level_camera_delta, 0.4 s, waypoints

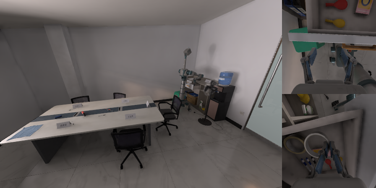R 1661 941 2940, -2 100 0, -100 -2 4, 6. L 1496 909 3148, 24 97 4, 15 0 -99, 73. Base. Camera 1026, -2 36 93, 100 6 0

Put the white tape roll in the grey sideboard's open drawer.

R501556499501500499495 L500500500 B500500500
